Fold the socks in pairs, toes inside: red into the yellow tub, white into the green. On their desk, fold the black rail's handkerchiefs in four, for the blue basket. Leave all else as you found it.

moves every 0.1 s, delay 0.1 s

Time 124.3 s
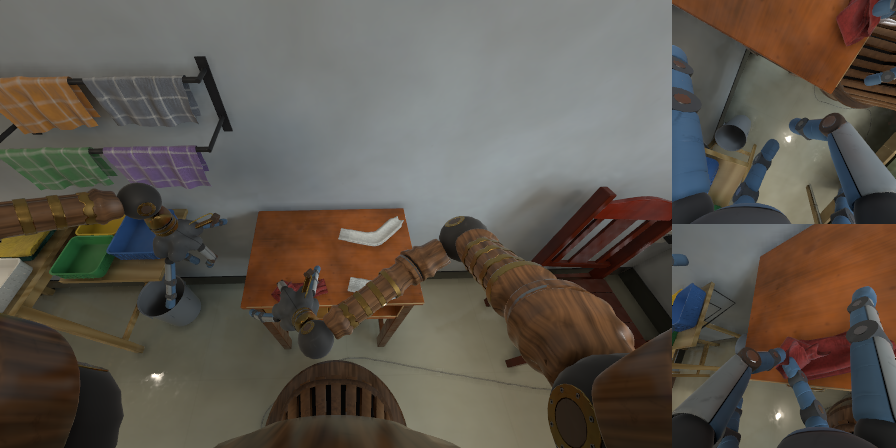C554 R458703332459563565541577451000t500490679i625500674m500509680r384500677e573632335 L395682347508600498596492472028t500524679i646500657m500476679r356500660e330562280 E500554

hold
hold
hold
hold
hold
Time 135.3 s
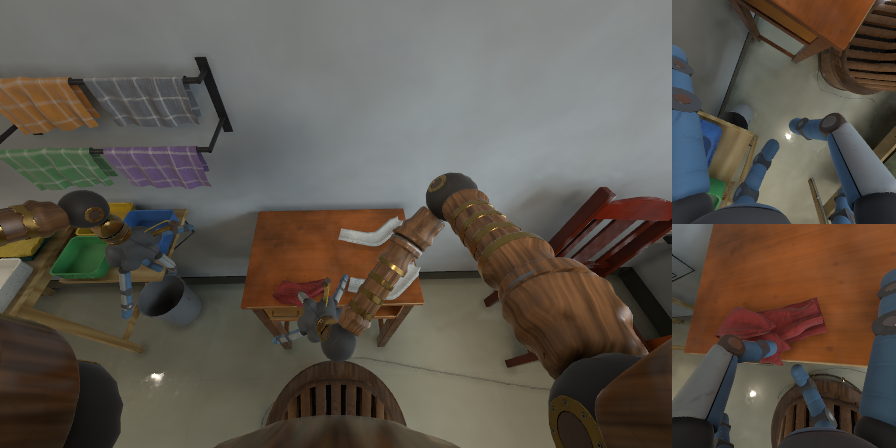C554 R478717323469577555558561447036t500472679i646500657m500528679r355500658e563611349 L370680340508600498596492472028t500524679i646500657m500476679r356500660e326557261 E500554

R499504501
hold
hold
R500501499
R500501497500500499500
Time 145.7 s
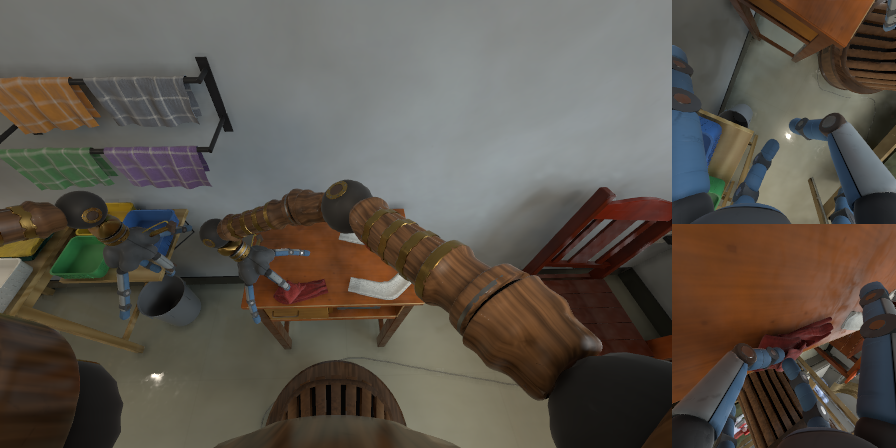C554 R456708338558578477560441446007t500485678i634500667m500512677r365500666e505604337 L369680340508600498596492472028t500524679i646500657m500476679r356500660e326557260 E500554

Ri509500493m500505502
Rm500501501
hold
R499501501
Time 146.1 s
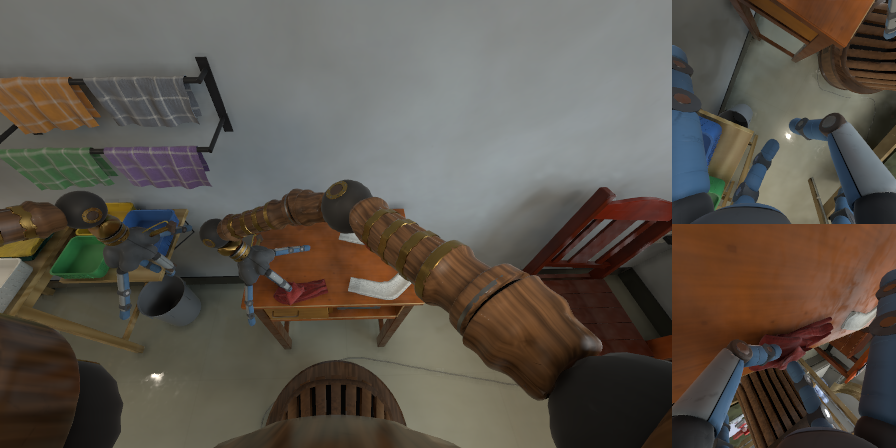C554 R456708338558578477560441446019t500481679i646500658m500519679r355500658e505604337 L369680340508600498596492472028t500524679i646500657m500476679r356500660e326557260 E500554

R499500501t500501500
R498500502
R496499503
R494498505
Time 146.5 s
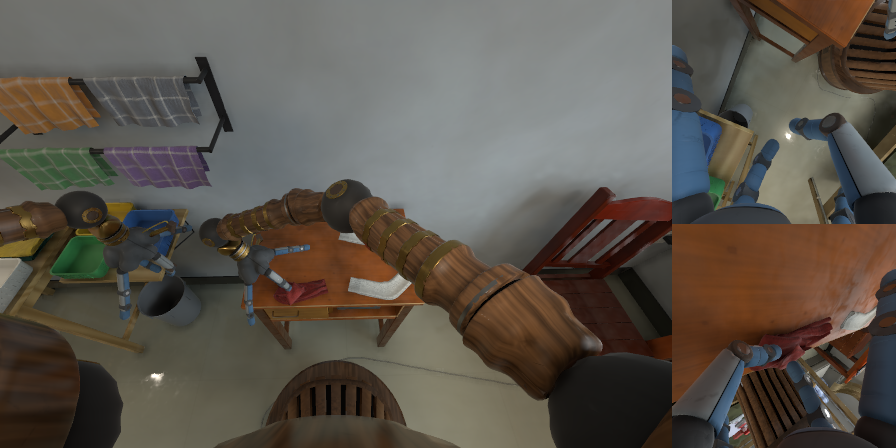C554 R456707338558578477560441446018t500482679i646500658m500519679r354500657e504604337 L369680340508600498596492472028t500524679i646500657m500476679r356500660e326557260 E500554

R492497507
R491495508
R491493507e493492499
R494496505
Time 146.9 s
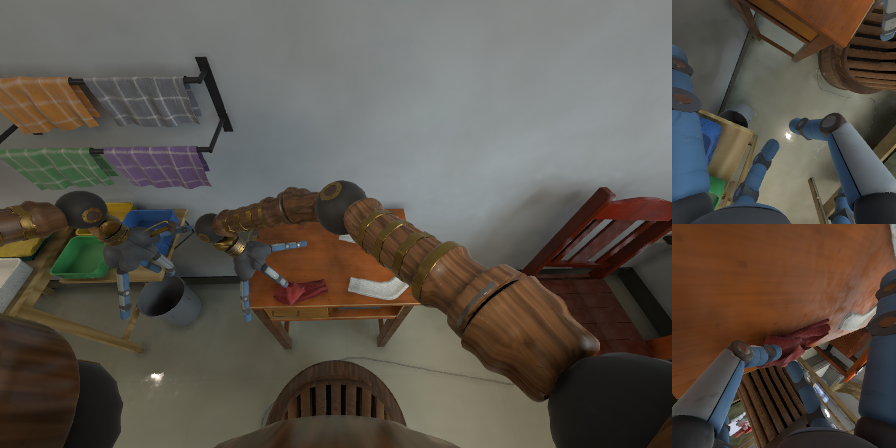C554 R453705341558578477559441446018t500482679i646500658m500519679r354500657e502603336 L369680340508600498596492472028t500524679i646500657m500476679r356500660e326557260 E500554

hold
R499501501
hold
R500500501t500497500m500503500
R501496502502500502500t500491500m500508500
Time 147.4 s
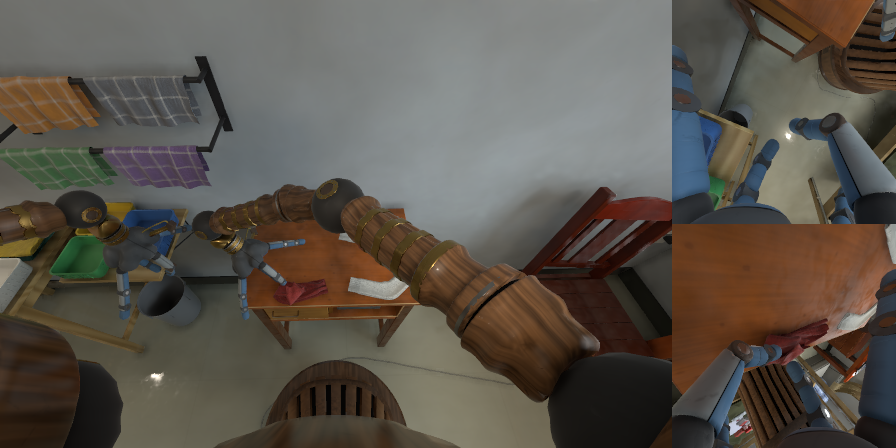C554 R452703341558578477560441446018t500482679i646500658m500519679r354500657e500601335 L369679340508600498596492472028t500524679i646500657m500476679r356500660e326557260 E500554

R502492502504500505500t500486500m500513500
R503489502506500507500t500483500m500517500
R504488501506501507500t500486500m500516500
R505488502506501507500
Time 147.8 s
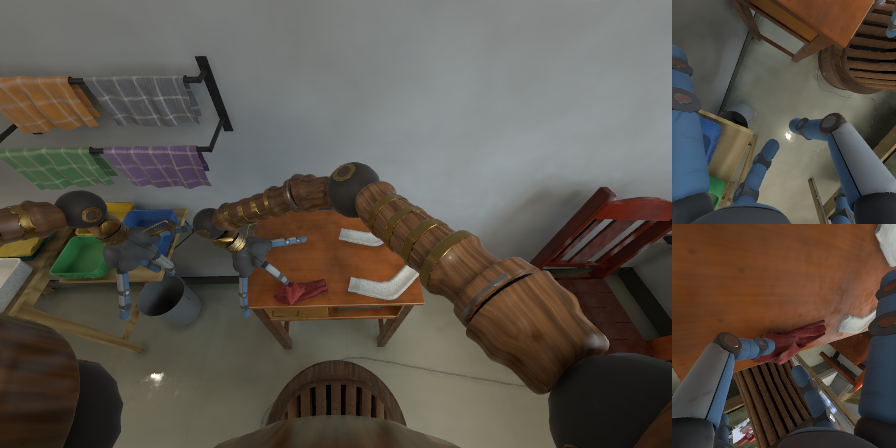C554 R453699342551584484564450442048t500465679i646500658m500533679r354500657e508596342 L369679340508600498596491472028t500524679i646500657m500476679r356500660e326557260 E500555

R506489501506500508500
R508491501506500508500e529481517
R509494501506501508500e527485514
R509497501505503507500
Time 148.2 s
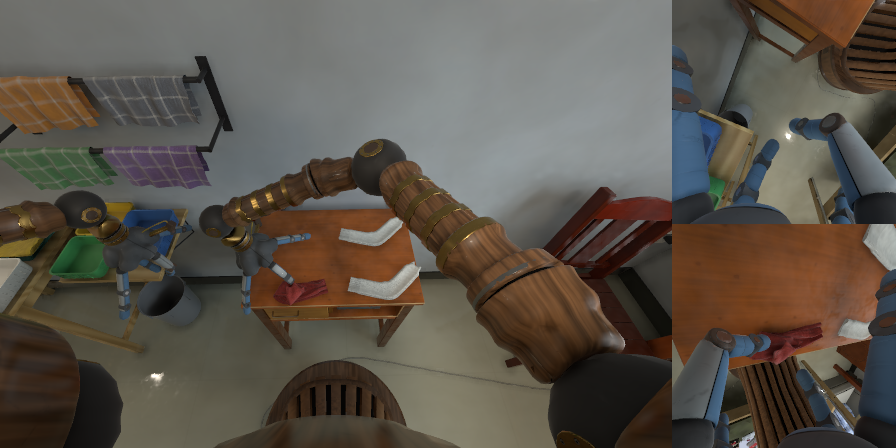C554 R456694342541591493569464437062t500460679i646500658m500541679r354500657e520589349 L369679339508600498596491472028t500524679i646500657m500476679r356500660e326557260 E500555

R510499501504506507500
R513501501503508506500
R516501501502510506500
R518502500501510506500
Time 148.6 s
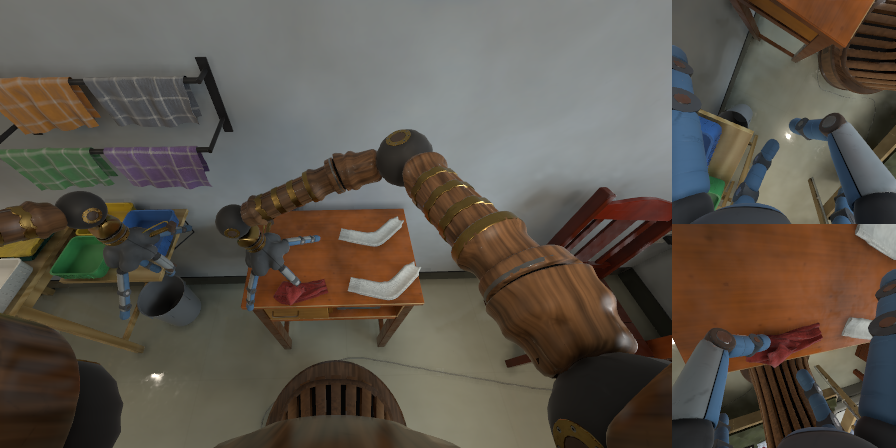C554 R461694342531595496566476429062t500460679i646500658m500541679r354500657e532587353 L369680339508600498596491472028t500524679i646500657m500476679r356500660e326557260 E500554

R519503500501510506500e538497507
R520504500501511506500
R521504500501511506500
R521504500502510505500
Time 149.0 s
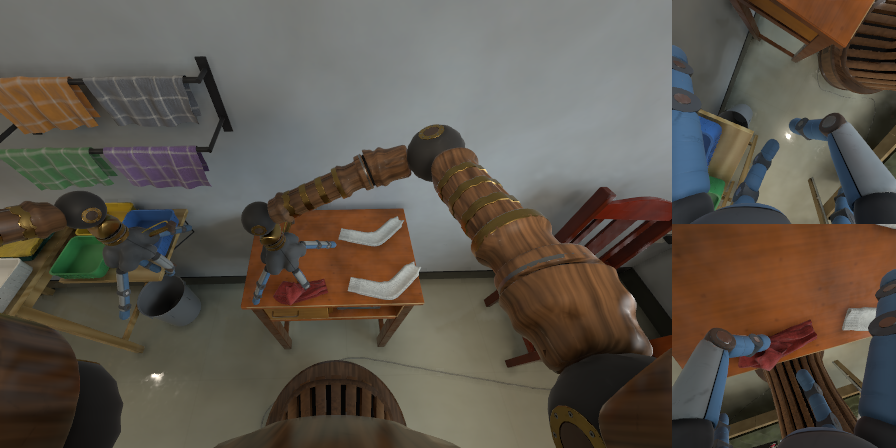C554 R470695342520598494555484418062t500460679i646500658m500541679r354500657e548586356 L369680339508600498596491472028t500524679i646500657m500476679r356500660e326557260 E500555

R521504500502510505500
R519505500501510505500
R518506500501510505500e535502498
R516506500502509505500
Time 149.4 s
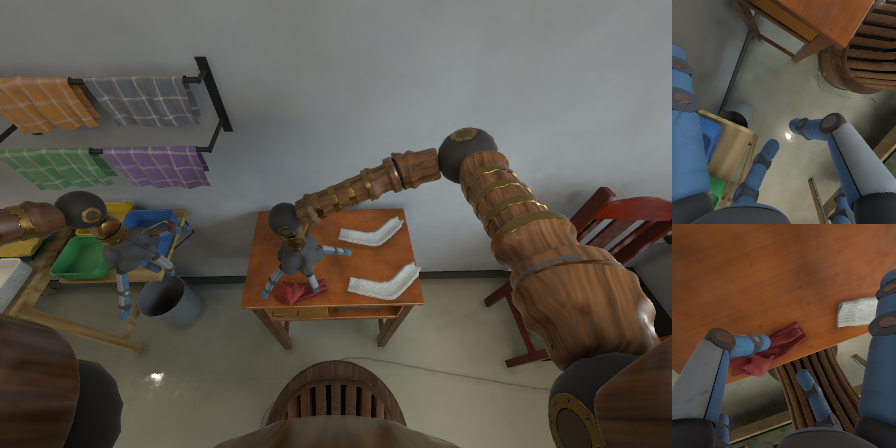C554 R478696341511599494543490410062t500460679i646500658m500541679r354500657e564588356 L369680339508600498596491472028t500524679i646500657m500476679r356500660e326557260 E500554

R514506500502508505500
R512509500502508504500
R511512500502508503500
R509515499503508503500
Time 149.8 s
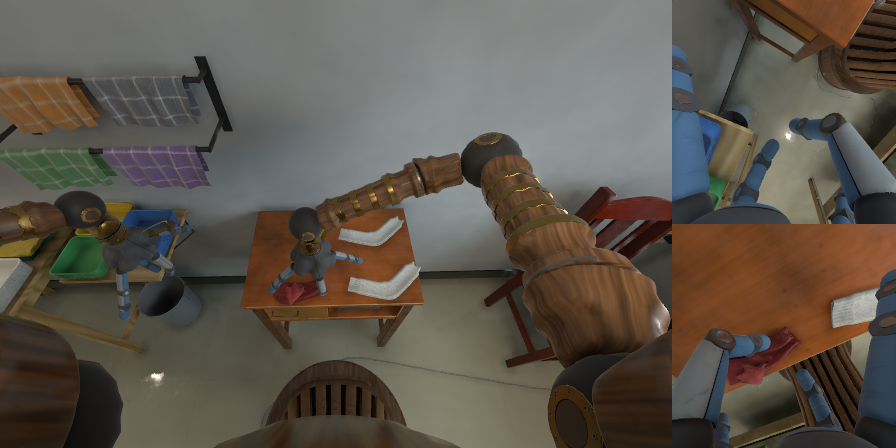C554 R484699341503600497531496405062t500460679i646500658m500541679r354500657e575590354 L369679339508600498596492472028t500524679i646500657m500476679r356500660e326557260 E500554

R507515499503507503500
R504510499
hold
L499502501
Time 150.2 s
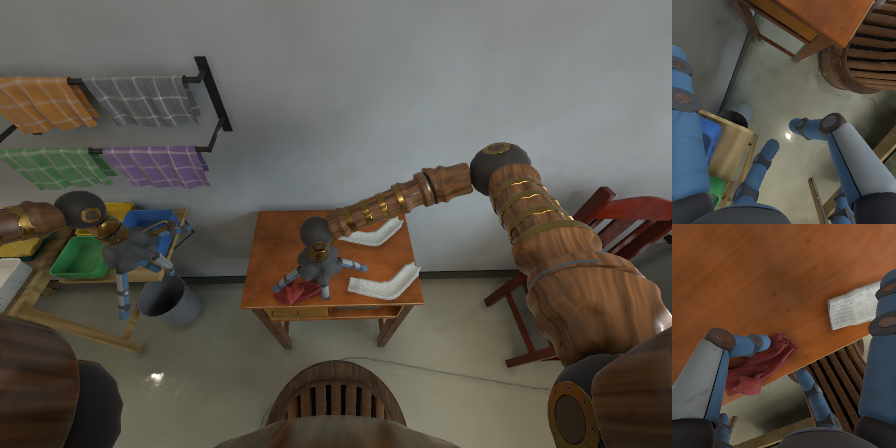C554 R487703340500600500524500403062t500460679i646500658m500541679r354500657e581594352 L369679339508600498596492472028t500524679i646500657m500476679r356500660e326557260 E500555

hold
R499502502
R499505502
R499509501500500501500
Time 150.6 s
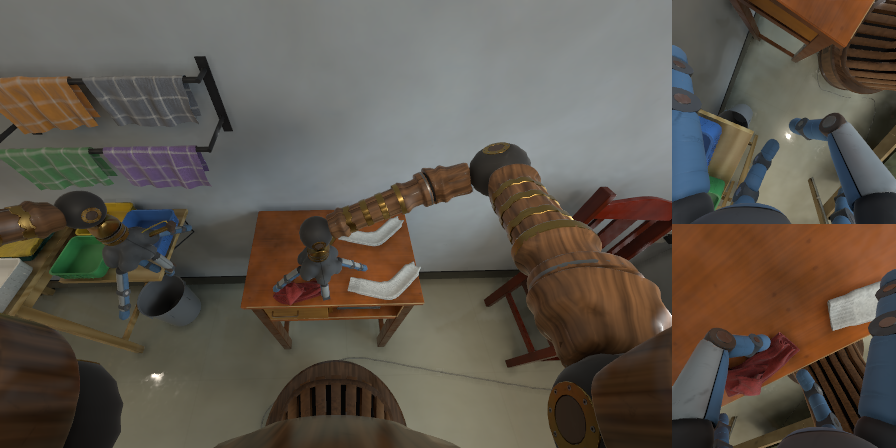C554 R487704341500600500524500403062t500460679i646500658m500541679r354500657e581594352 L369679339508600498596492472028t500524679i646500657m500476679r356500660e326557260 E500555

R500512501
R500514502500500501500
R499514502
R499513501499501501500
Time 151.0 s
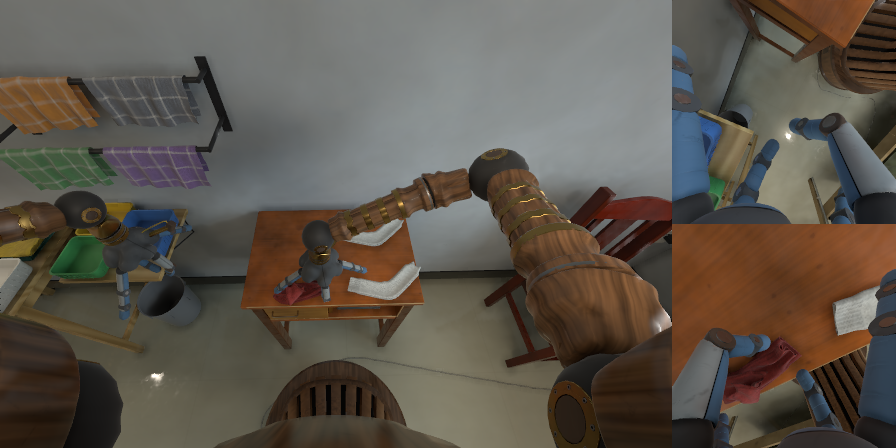C554 R487709341498600500524500403062t500460679i646500658m500541679r354500657e582597351 L369679339508600498596492472028t500524679i646500657m500476679r356500660e326557260 E500554

R500512501
R500511502500500501500e503503498
hold
R499503501
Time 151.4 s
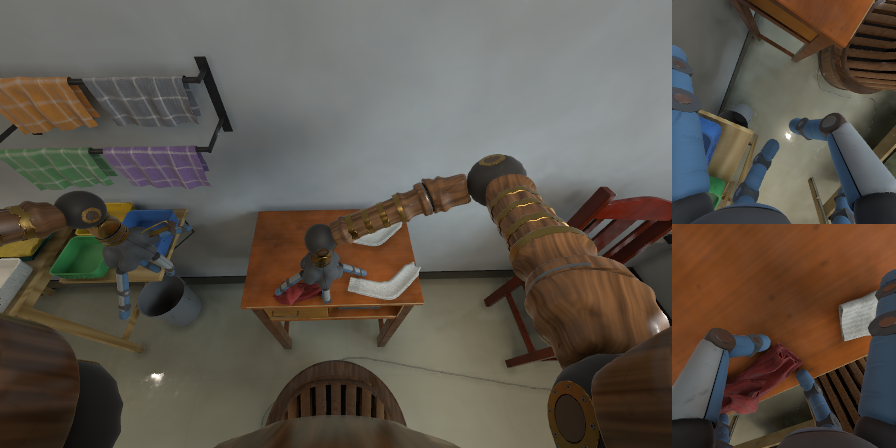C554 R487713341497600499523500403062t500460679i646500658m500541679r354500657e582600350 L369680339508600498596492472028t500524679i646500657m500476679r356500660e326557260 E500555

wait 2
Rt500502500m500498500
Rt500504500m500496500
Rt500504500
Rt500504500m500496500
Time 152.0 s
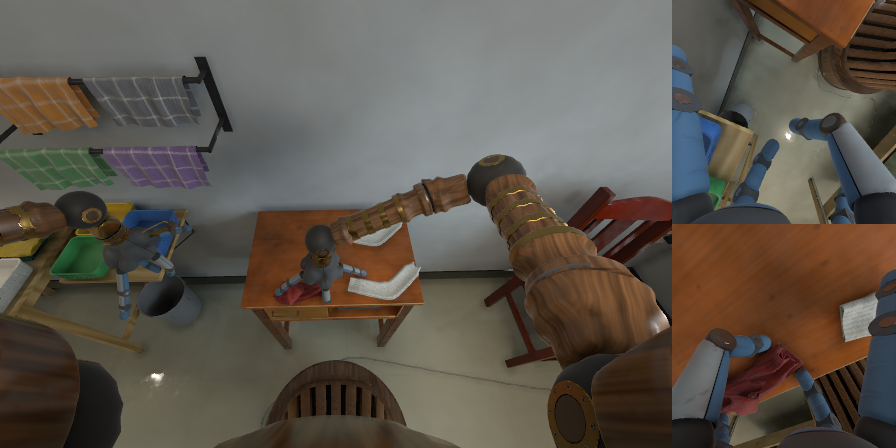C554 R487713341497600499524500403059t500461679i646500658m500539679r354500657e582600350 L369680339508600498596492472028t500524679i646500657m500476679r356500660e326557260 E500554

Rt500504500m500496500
Rt500504500m500496500
Rt500504500m500496500
Rt500504500m500496500
